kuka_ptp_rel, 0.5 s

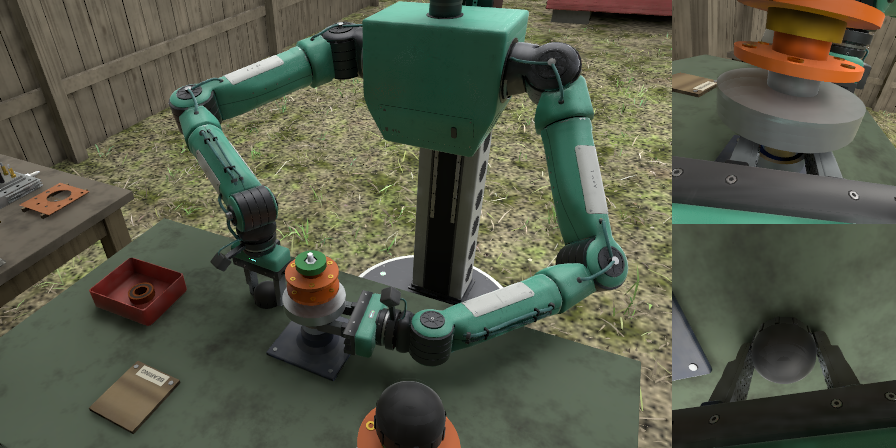R joints 80 32 -94 91 82 -81 -120, 616 -140 16, -1 0 -100, -1 -100 0, 57. L joints 40 27 -49 79 134 -44 92, 666 8 75, 18 -98 0, -98 -18 0, 35. Torso joints 548. Base. Camera 1201 391 715, -70 -43 -57, -50 87 -4

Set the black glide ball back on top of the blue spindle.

R: PTP_REL {A1 3.18, A2 0.70, A3 2.26, A4 1.79, A5 2.74, A6 -3.97, A7 0.49}
R: GRIP(47.2)
L: PTP_REL {A1 -0.06, A2 0.04, A3 0.03, A4 -0.06, A5 0.00, A6 -0.10, A7 -0.02}
L: GRIP(68.5)
